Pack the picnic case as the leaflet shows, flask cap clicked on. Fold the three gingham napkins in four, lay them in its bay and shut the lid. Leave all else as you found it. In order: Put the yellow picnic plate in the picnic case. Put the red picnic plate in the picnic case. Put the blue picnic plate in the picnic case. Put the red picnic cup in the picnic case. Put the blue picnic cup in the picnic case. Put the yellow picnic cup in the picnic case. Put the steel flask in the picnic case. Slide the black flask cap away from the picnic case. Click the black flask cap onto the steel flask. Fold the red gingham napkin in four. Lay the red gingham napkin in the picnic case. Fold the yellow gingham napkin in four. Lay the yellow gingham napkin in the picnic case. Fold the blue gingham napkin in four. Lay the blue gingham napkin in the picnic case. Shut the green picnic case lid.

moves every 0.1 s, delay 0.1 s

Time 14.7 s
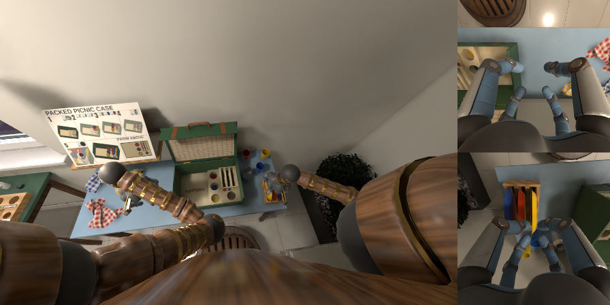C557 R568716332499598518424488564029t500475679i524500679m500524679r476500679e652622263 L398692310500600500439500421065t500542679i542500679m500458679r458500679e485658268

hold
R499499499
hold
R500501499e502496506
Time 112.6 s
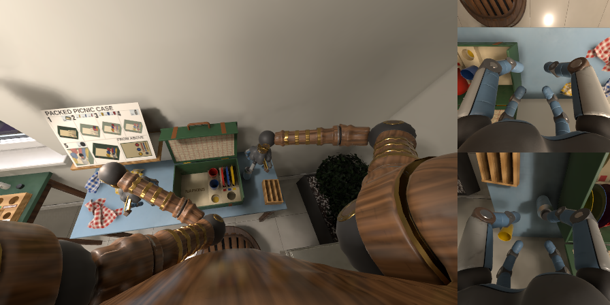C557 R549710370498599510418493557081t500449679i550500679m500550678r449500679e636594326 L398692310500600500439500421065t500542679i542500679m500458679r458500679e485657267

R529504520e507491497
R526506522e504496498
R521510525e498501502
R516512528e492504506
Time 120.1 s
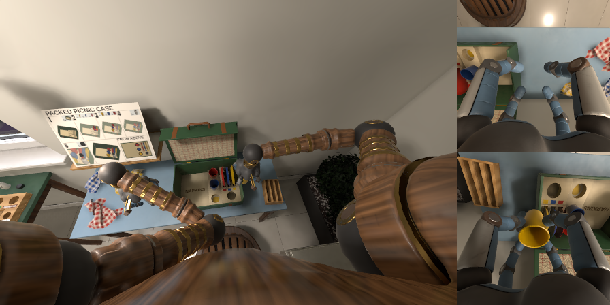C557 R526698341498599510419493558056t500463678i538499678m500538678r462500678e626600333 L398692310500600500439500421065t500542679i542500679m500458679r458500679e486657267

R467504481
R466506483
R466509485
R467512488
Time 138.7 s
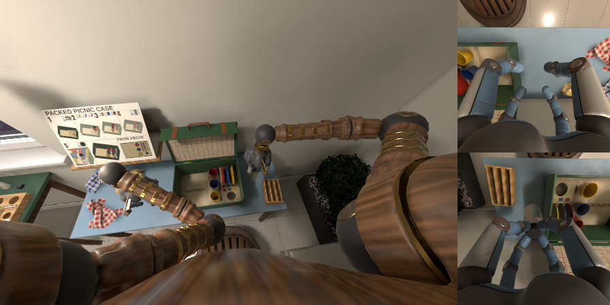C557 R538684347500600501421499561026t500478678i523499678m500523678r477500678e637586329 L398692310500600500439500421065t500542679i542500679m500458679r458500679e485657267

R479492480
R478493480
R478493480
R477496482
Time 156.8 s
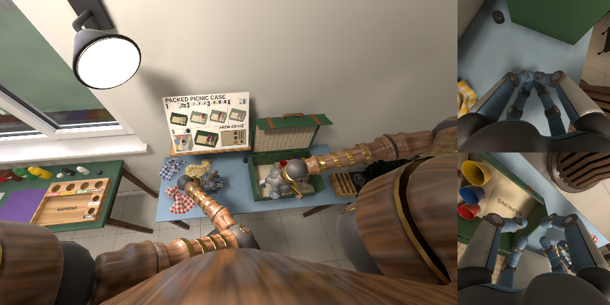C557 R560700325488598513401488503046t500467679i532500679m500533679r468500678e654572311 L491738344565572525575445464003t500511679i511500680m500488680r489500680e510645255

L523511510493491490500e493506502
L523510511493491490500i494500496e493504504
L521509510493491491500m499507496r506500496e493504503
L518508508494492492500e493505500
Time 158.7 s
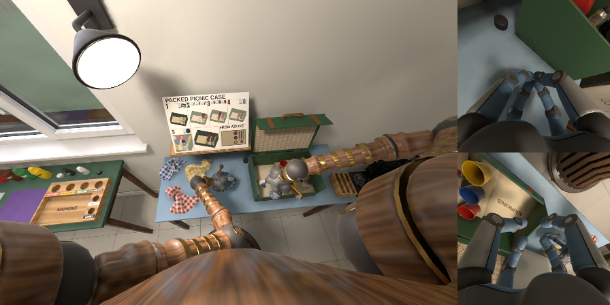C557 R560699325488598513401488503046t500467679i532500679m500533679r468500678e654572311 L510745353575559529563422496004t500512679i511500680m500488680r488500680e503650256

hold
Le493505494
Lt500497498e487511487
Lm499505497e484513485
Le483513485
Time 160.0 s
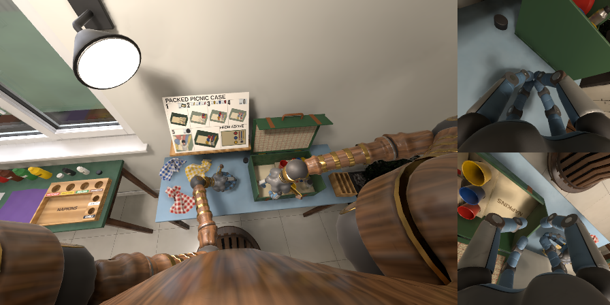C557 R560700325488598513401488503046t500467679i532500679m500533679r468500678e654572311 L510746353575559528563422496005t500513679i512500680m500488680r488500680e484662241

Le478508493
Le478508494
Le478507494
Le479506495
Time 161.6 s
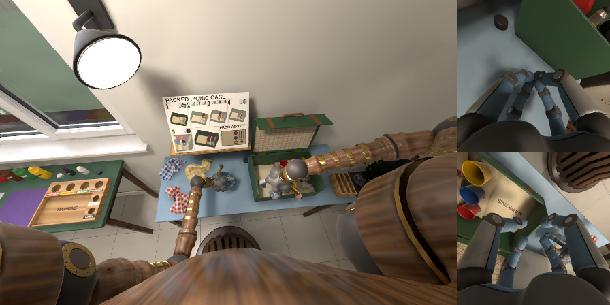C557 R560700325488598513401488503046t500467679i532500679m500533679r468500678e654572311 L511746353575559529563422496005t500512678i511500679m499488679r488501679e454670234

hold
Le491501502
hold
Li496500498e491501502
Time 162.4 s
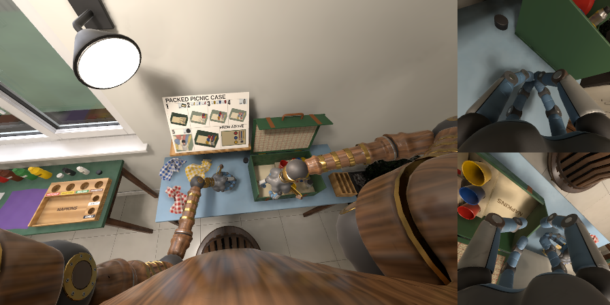C557 R560700325488598513401488503046t500467679i532500679m500533679r468500678e654572311 L510746353575559529563422496005t500512678i511500679m499488679r488501679e447671234

hold
Le493500503
hold
Le494501502
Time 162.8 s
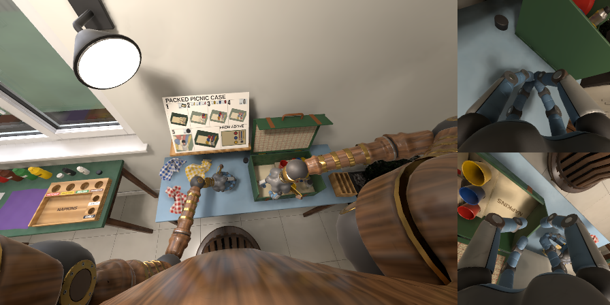C557 R560700325488598513401488503046t500467679i532500679m500533679r468500678e654572311 L510746353575559529563422496005t500512678i511500679m499488679r488501679e445671234

hold
hold
hold
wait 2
L499499499e496503501
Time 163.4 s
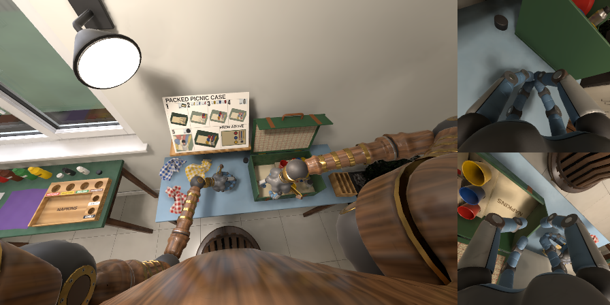C557 R561699325488598513401488503046t500467679i532500679m500533679r468500678e654572311 L511745353575559529563422496005t500512678i511500679m499488679r488501679e443671234

R499498499e500500501 Le496507500
Re501500501 L500498499e499510499
Re501500501 Le500513498
Re500500502 Le500516497
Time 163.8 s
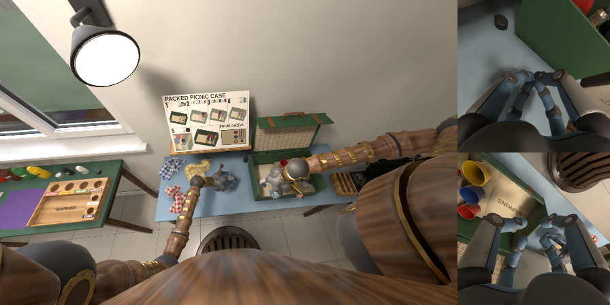C557 R561697326488599513401488503046t500467679i532500679m500533679r468500678e655570311 L511743353575559529563422496005t500512678i511500679m499488679r488501679e442671234

Re500500502 Le501519497
Re500501501 Le501519497
Re500500500 Le500519498
Re500500501 Le500518499
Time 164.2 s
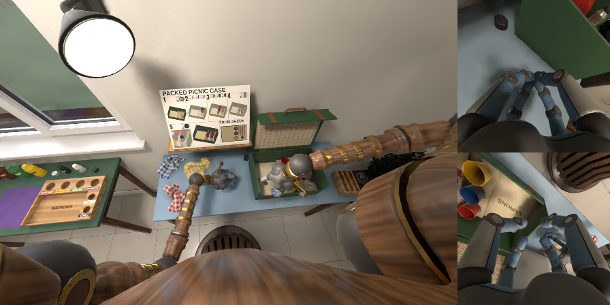C557 R561689326488598513401488503046t500467679i532500679m500533679r468500678e655562311 L511735353575559529563422496005t500512678i511500679m499488679r488501679e443671231

R499500499e500500501 Le500517499
Re499500500 L499500499e500515500
R499500499e499499500 Le500511500
hold
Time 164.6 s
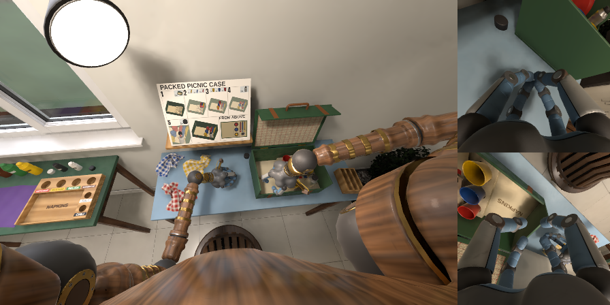C557 R561682326488598513401488503046t500467679i532500679m500533679r468500678e655556311 L511728353575559529563422496005t500512678i511500679m499488679r488501679e443672230

hold
hold
hold
hold
L500500502t500502500i501499500m500499500r499500500
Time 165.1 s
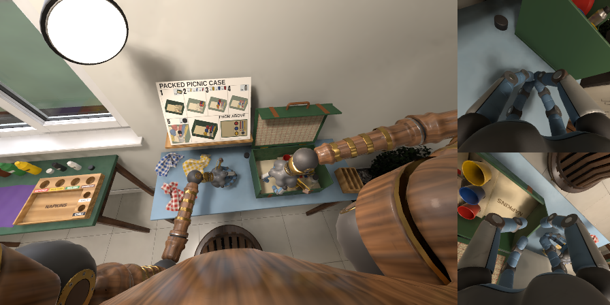C557 R561680326488598513401488503046t500467679i532500679m500533679r468500678e655554311 L511726353575559529563422496005t500512678i511500679m499488679r488501679e443671230

L500500505t500499500i498499500m500501500r501500500
L501501508t500499500i498499500
L501501512t500499500
L502501516t500498499m500503499r503500499
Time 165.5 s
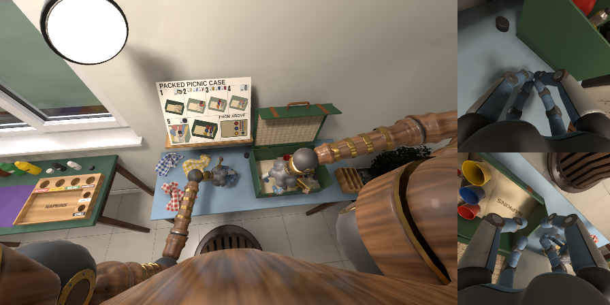C557 R561680326488598513401488503046t500467679i532500679m500533679r468500678e655554311 L511726355575559529563422496007t500513679i512500680m499487679r487501679e442671233

L502502518i497499499m500504499r504500499
L502502521t500498500r504501499
L503502523
L503502525m501504499
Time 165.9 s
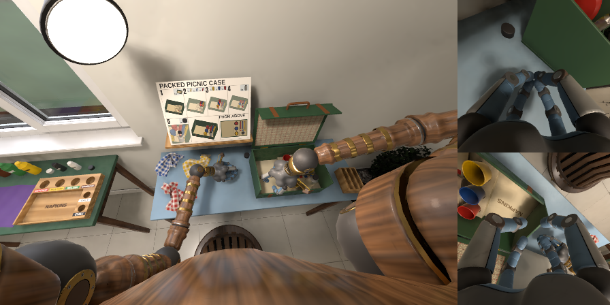C557 R561680326488598513401488503046t500467679i532500679m500533679r468500678e655554311 L513728364576559528562422496006t500513679i511500680m499488680r488501680e442671242

L503502525t500497499
L504502525i499499499
L505502524t500497499
L506502523t500497499
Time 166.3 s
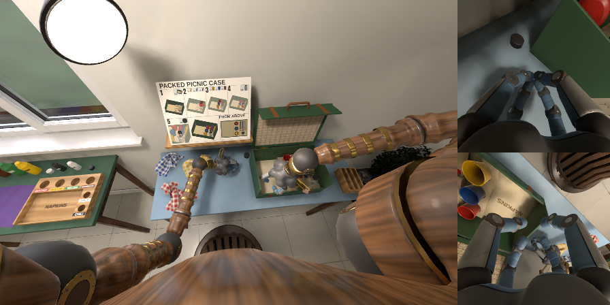C557 R561680325488598513401488503046t500467679i532500679m500533679r468500678e655554311 L515729375576559528562422496005t500513680i512500681m500488681r488501680e442670254

L507502522i499499499
L509502522t500499497i496499496m500505496r504501496
L511503522t500498497i494499496m500507495r506501496
L513503521
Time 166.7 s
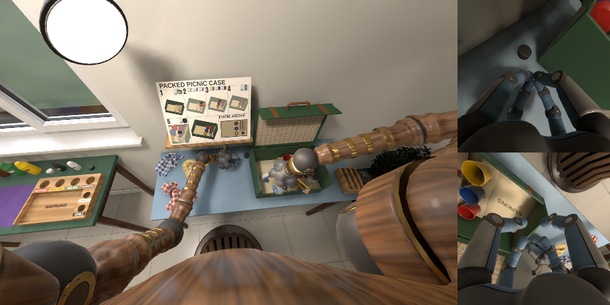C557 R561680325488598513401488503046t500467679i532500679m500533679r468500678e655554311 L518731386576559528562422496004t500512679i512499680m500489680r488501680e442668266

L513502519
L512501517m501505497r505500497
L512501515
L509501512
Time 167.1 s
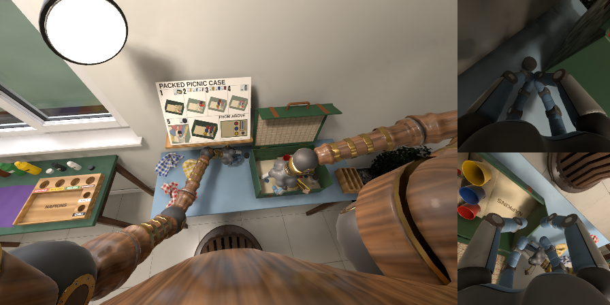C557 R560680325488598513401488503046t500467679i532500679m500533679r468500678e655554311 L524732394576559528562422496004t500513678i512500679m499489679r488501679e444664277

L507501509t500498499i496499498
L505500507
L504500505500500499500
Lm500505498
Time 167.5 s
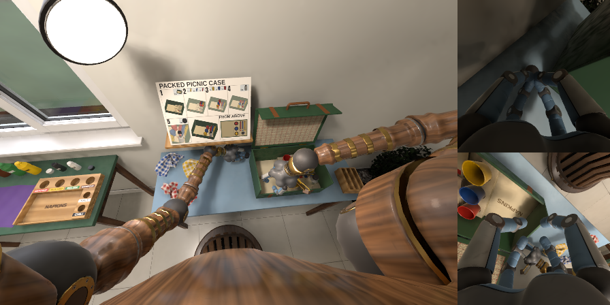C557 R560680325488598513401488503046t500467679i532500679m500533679r468500678e655554311 L528733399576559528563422496004t500513678i512500679m500489679r488501679e446661284

Lm500505498
Lm500505497
hold
hold
hold
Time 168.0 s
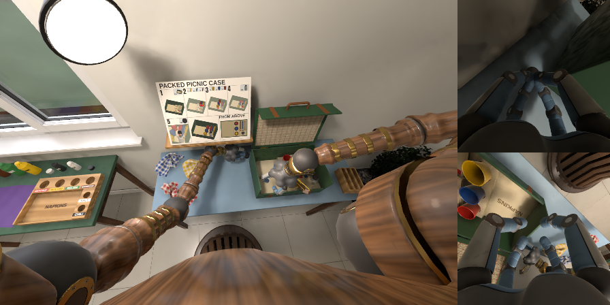C557 R560680325488598513401488503046t500467679i532500679m500533679r468500678e655554311 L529733401576558528562422496004t500513678i512500679m499489679r488501679e447660285

L500499499r504500498
L501499500
L502499500500500501500
L503499500
L504499500
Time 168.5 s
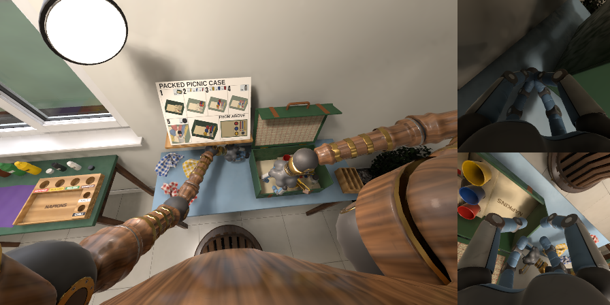C557 R560680325488598513401488503046t500467679i532500679m500533679r468500678e655554311 L530733401576559528563422496004t500513678i512500679m499489679r488501679e447660285

L504499500500500501500
L505499500
L505499500
L504500500499500501500
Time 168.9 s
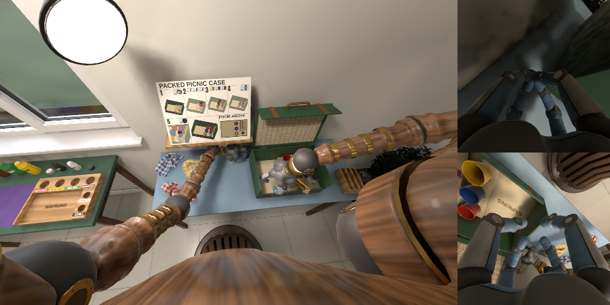C557 R560680325488598513401488503046t500467679i532500679m500533679r468500678e655554311 L532734401575560528563423496004t500513678i512500679m499489679r488501679e448659287

L504500500
L505500500500500501500
L505500500t500499499
L505499501500499501500
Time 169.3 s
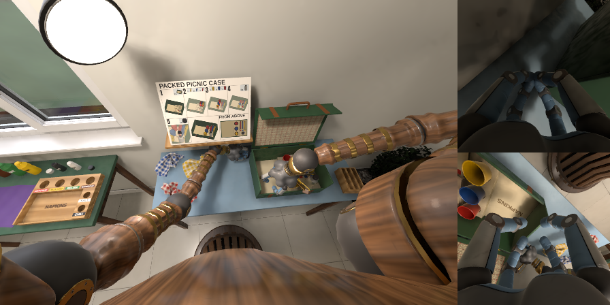C557 R560680325488598513401488503046t500467679i532500679m500533679r468500678e655554311 L535734402574561528565424497004t500513678i512500679m499489679r488501679e449659288

L504499501
L504499500500500501500
L504500500
L504501500i497500498
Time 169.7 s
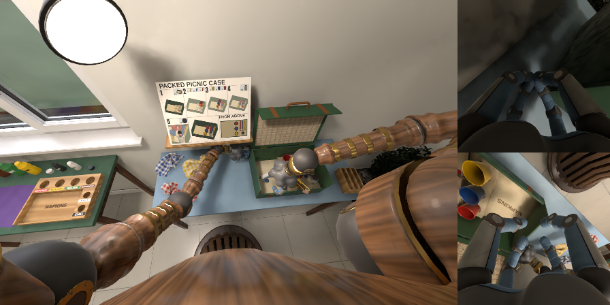C557 R560680325488598513401488503046t500467679i532500679m500533679r468500678e655554311 L537734403573562528566425497005t500513678i512500679m499489679r488501679e450658289

L504502499
L503503499
L501504499
L500504499m499504498
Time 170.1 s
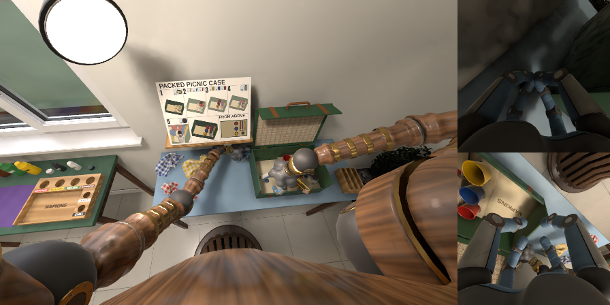C557 R560680325488598513401488503046t500467679i532500679m500533679r468500678e655554311 L539736403573563528566425497004t500513678i512501679m499490678r488502679e451657291

L500505498
L500498499
Lm500500499
hold
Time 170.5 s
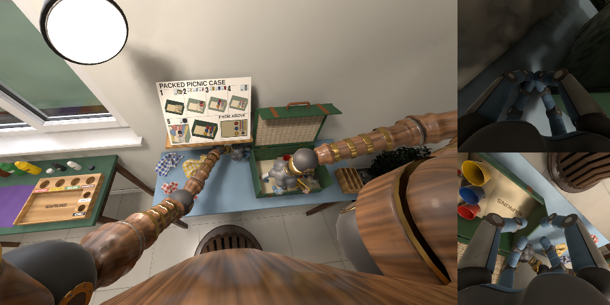C557 R560680325488598513401488503046t500467679i532500679m500533679r468500678e655554311 L539736403573563528566425497003t500514678i512501679m499491678r488502679e452657292

hold
hold
L499499498
Lt500497499
hold
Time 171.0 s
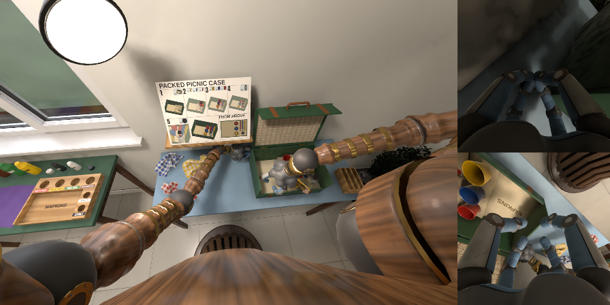C557 R560680325488598513401488503046t500467679i532500679m500533679r468500678e655554311 L539736403573563528566425497004t500514678i512501679m500491677r488502679e452657291

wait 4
Lm499502499
Li497500498
Lr504500498
hold
hold
Lr504500497
hold
hold
hold
Lm500501499r504500498
hold
L498500498
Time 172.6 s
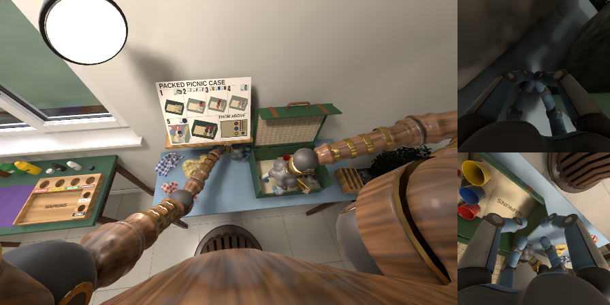C557 R560680325488598513401488503046t500467679i532500679m500533679r468500678e655554311 L539736403573563528566425497003t500513678i513501679m500491677r487502679e452657291

L496500497
L494500497
L493501496
L491501496
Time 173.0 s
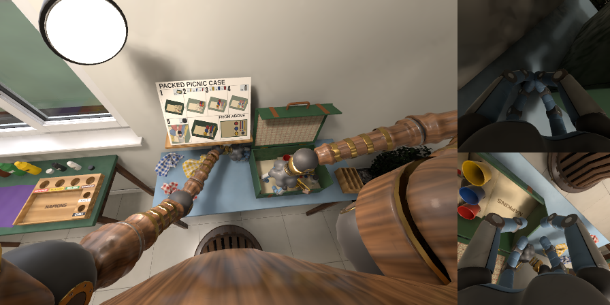C557 R560680325488598513401488503046t500467679i532500679m500533679r468500678e655554311 L537736402573563528566425497003t500513678i513501679m500491677r487502679e451657290

L489500495
L489500495
L489500496
L489500496
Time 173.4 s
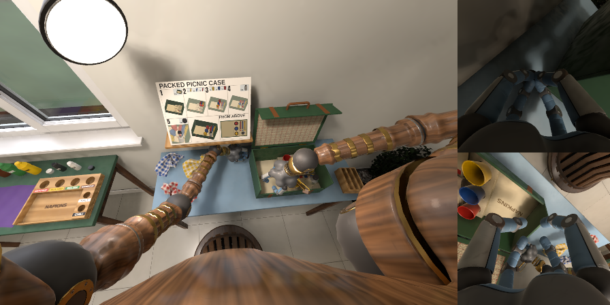C557 R560680325488598513401488503046t500467679i532500679m500533679r468500678e655554311 L533737401573563528566425497003t500513678i513501679m500491677r487502679e449659288

L490500495
L490499496
L490500496
L491500496
